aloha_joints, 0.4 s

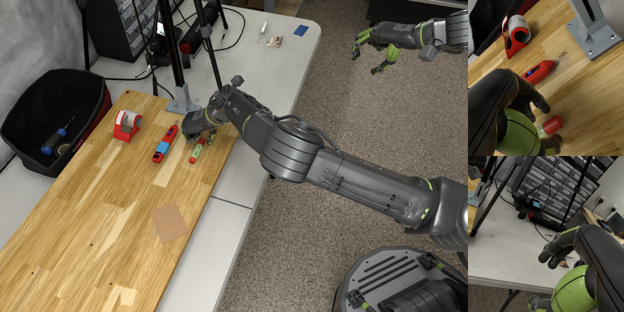R joints 98 15 -74 108 -129 80 -110, 479 96 1048, 27 20 -94, 87 38 33, 44, tips 15 17 124, 24 76 125, 6 76 125, -10 40 66, -21 39 60. L joints -64 133 32 69 82 -46 76, 601 511 838, 0 1 -100, -68 -73 0, 17, tips 15 -24 124, 15 -70 125, 6 -44 73, -10 -40 66, -21 -39 59. Torso joints 315. Camera -65 676 1658, 56 -22 -80, -41 -91 -4
[-1.117, 2.317, 0.556, 1.197, 1.436, -0.805, 1.320, 0.18, 0.015, -0.024, 0.124, 0.015, -0.070, 0.125, 0.006, -0.044, 0.073, -0.010, -0.040, 0.066, -0.021, -0.039, 0.059, 1.704, 0.257, -1.290, 1.881, -2.246, 1.404, -1.913, 0.46, 0.015, 0.017, 0.124, 0.024, 0.076, 0.125, 0.006, 0.076, 0.125, -0.010, 0.040, 0.066, -0.021, 0.039, 0.060, 0.315]

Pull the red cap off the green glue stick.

[-1.146, 2.324, 0.555, 1.187, 1.424, -0.783, 1.340, 0.12, 0.015, -0.028, 0.124, 0.015, -0.067, 0.125, 0.006, -0.044, 0.074, -0.010, -0.040, 0.067, -0.021, -0.039, 0.060, 1.703, 0.257, -1.290, 1.880, -2.246, 1.404, -1.913, 0.46, 0.015, 0.017, 0.124, 0.024, 0.076, 0.125, 0.006, 0.076, 0.125, -0.010, 0.040, 0.066, -0.021, 0.039, 0.060, 0.315]
